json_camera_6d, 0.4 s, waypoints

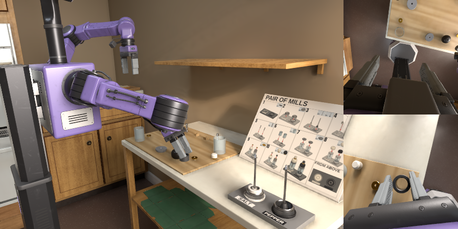R 54 153 1028, 47 88 -5, -53 24 -81, 39. L -206 -214 1274, 5 97 24, 60 17 -78, 94. Base. Camera 475, -5 -97 -24
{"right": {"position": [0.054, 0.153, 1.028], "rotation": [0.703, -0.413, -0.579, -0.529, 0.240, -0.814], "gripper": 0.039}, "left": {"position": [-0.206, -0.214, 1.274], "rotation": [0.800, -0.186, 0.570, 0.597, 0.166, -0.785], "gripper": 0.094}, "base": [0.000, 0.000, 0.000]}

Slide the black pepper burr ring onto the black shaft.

{"right": {"position": [0.148, 0.097, 0.911], "rotation": [0.710, -0.528, -0.466, -0.397, 0.246, -0.884], "gripper": 0.027}, "left": {"position": [-0.206, -0.214, 1.273], "rotation": [0.800, -0.187, 0.570, 0.597, 0.167, -0.784], "gripper": 0.094}, "base": [0.000, 0.000, 0.000]}
